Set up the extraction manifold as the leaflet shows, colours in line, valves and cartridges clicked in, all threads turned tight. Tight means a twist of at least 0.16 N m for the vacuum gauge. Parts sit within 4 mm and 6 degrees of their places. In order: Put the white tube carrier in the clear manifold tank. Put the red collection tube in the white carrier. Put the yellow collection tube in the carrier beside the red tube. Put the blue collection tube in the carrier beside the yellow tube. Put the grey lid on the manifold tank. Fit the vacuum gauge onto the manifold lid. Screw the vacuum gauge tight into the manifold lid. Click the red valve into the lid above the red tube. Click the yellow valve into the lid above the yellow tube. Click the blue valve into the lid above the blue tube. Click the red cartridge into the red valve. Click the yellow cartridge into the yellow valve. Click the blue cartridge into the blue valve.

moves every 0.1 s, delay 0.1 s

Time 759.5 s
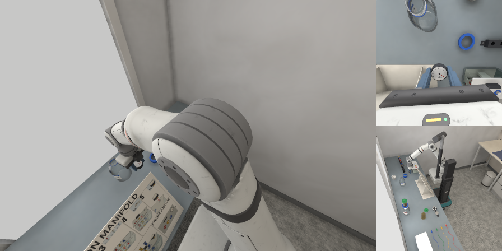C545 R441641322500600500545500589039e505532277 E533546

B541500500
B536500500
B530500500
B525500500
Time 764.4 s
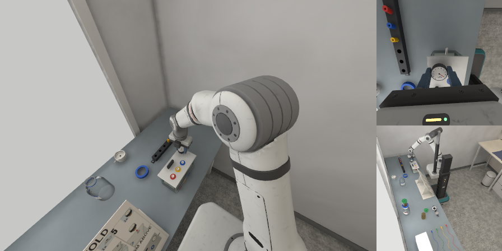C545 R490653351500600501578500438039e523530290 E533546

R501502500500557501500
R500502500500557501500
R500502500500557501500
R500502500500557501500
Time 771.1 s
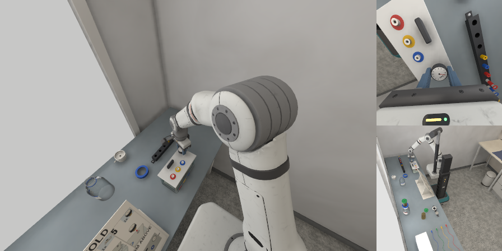C545 R490654350500600500455500589039e523531290 E533546

R500500500500553501500
R500500500500553501500
R500500500500553501500
R500500500500553500500
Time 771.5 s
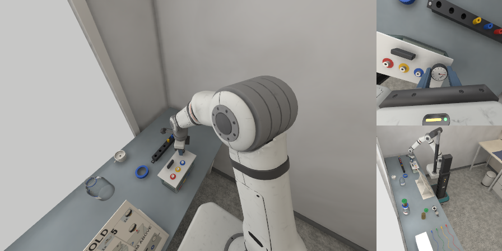C545 R490654350500600500530500595039e523531290 E533546

R500500500500553500500
R500500500500553501500
R500500500500553501500
R500500500500553501500
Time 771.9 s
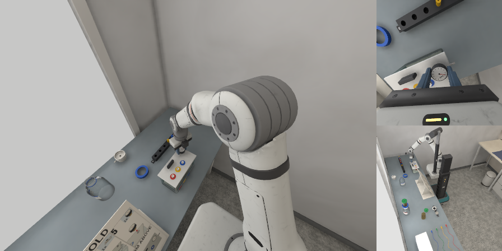C545 R490654350500600500588500547039e523531290 E533546

R500500500500553501500
R500500500500553501500
R500500500500553501500
R500500500499553501500
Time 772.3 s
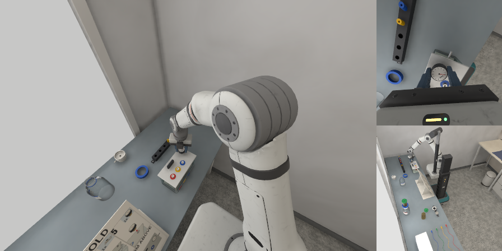C545 R490654350500600501596500471039e523531290 E533546

R500500500499553501500
R500500500500553501500
R500500500500553500500
R500500500500553501500
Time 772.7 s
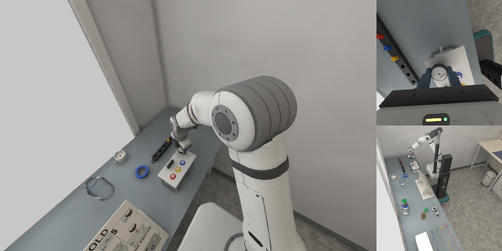C545 R490654350500600500548500412039e523531291 E533546

R500500500500553501500
R500500500500553500500
R500500500500552500500
R500500500500552501500
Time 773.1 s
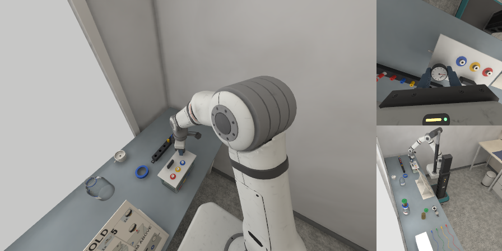C545 R490654350500600500473500404039e523531291 E533546

R500500500500553501500
R500500500500542500500
R500500500500521500500
hold
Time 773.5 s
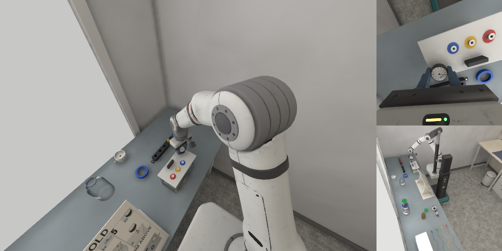C545 R490654350500600500425500433039e523531291 E533546

hold
hold
hold
R500501500
hold
hold
R500501500500500500510
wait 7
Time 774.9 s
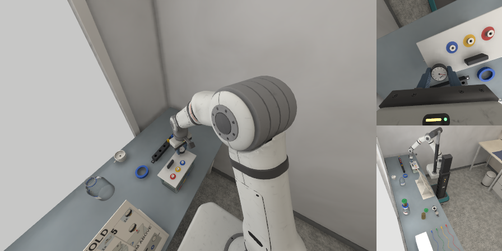C545 R490654350500600500425500434047e523531291 E533546

hold
hold
R500500500500488500500
R500500500500468500500
R500500500500453500500
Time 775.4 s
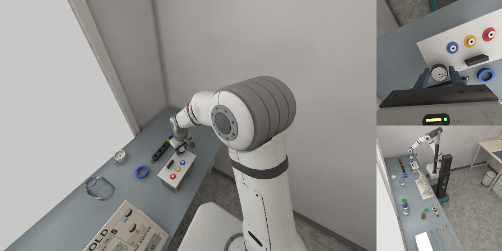C545 R490654350500600500434500425049e523531291 E533546

R500500500500448499500
R500500500501447499500
R500499500500447500500
R500499500500447500500
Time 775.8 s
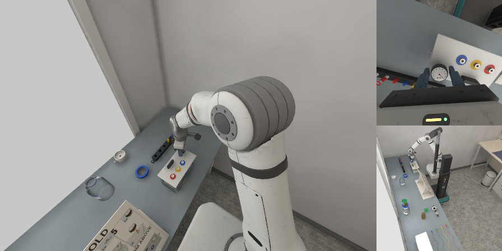C545 R490655350500600500504500400049e523531291 E533546

R500500500500447500500
R500500500500447499500
R500500500500447499500
R500500500500447500500
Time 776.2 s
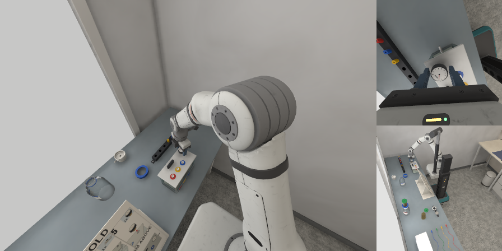C545 R490654350500600500573500432049e523531291 E533546

R500500500500447500500
R500499500500448500500
R500500500500448499500
R500500500500447499500
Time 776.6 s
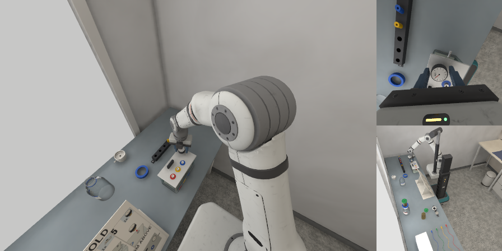C545 R490654350500600500600500502049e523531291 E533546

R500500500500447500500
R500500500500447500500
R500500500500447500500
R500500500500447499500
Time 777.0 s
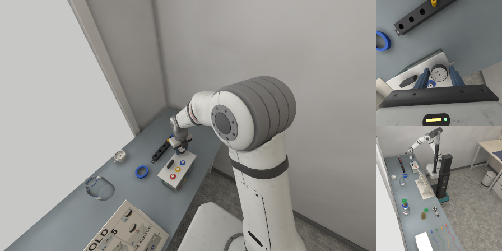C545 R490654350500600500569500572049e523531291 E533546

R500499500501447499500
R500499499500447500500
R500500499500447500500
R500500500500447500500
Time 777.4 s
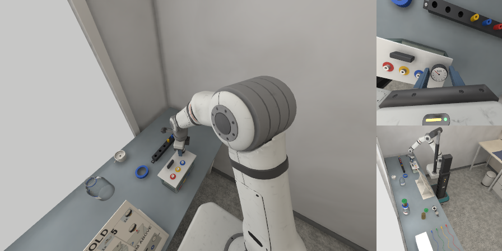C545 R490654350500600500499500600049e523531291 E533546

R500500500500447499500
R500500500501448499500
R500500500500448500500
R500500500500447500500
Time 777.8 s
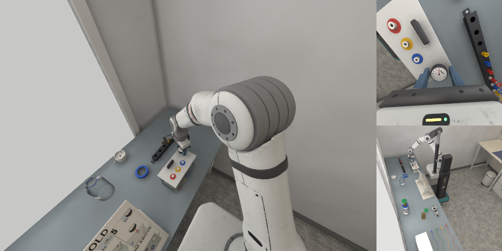C545 R490654350500600500429500571049e523531291 E533546

R500500500500447500500
R500500500500447500500
R500499500500447500500
R500500500501459500500
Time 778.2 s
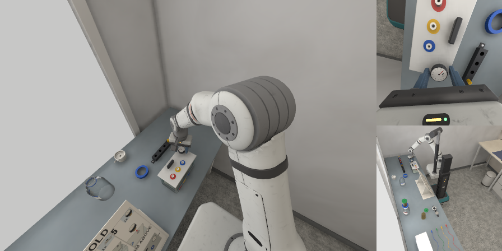C545 R490654350499600500400499501049e523531291 E533546

R500500500501479500500
hold
hold
R500499500500501500488
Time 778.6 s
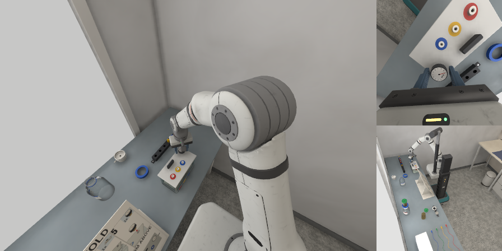C545 R490654350499600500404500473049e523531291 E533546

hold
R500500500
hold
R500500500500503500500
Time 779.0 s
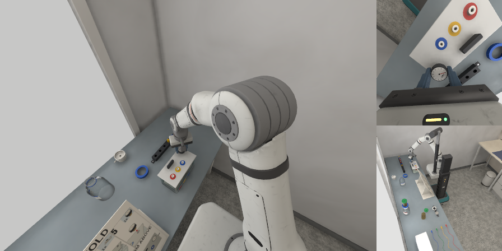C545 R490654350499600500404500473039e523531291 E533546

R500500500500521500500
R500500500500541500500
R500500500500551500500
R500500500500553501500
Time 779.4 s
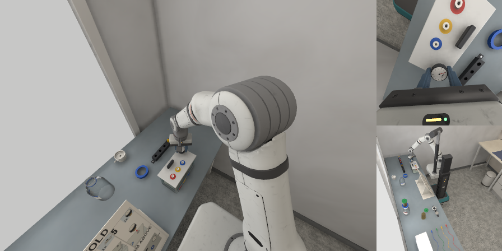C545 R490654350500600500401500512039e523531290 E533546

R500500500500553501500
R500500500499553501500
R500500500500553501500
R500500500500553500500
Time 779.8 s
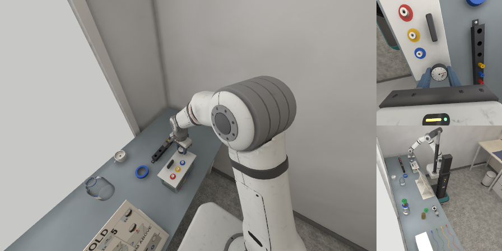C545 R490654350500600500438500579039e523531291 E533546

R500500500500553500500
R500500500500553501500
R500500500500553501500
R500500500500553501500
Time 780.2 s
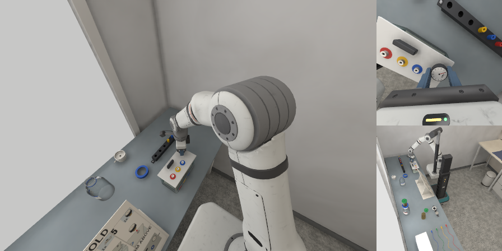C545 R490654350500600500511500599039e523531291 E533546

R500500500500553500500
R500500500500553501500
R500500500500553501500
R500500500500553501500
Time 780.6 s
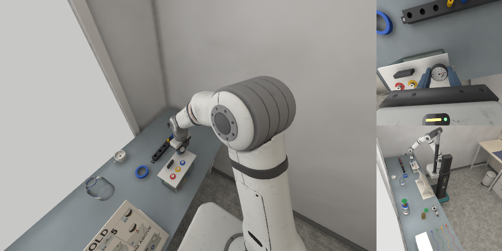C545 R490654350500600500578500563039e523531290 E533546

R500500500500553500500
R500500500500553501500
R500500500500553501500
R500500500500553501500
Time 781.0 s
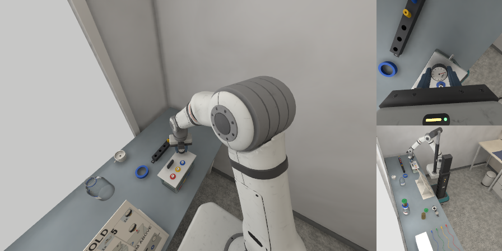C545 R490654350500600501600500491039e523531290 E533546

R500500500500553501500
R500500500500553501500
R500500500500553501500
R500500500500553501500
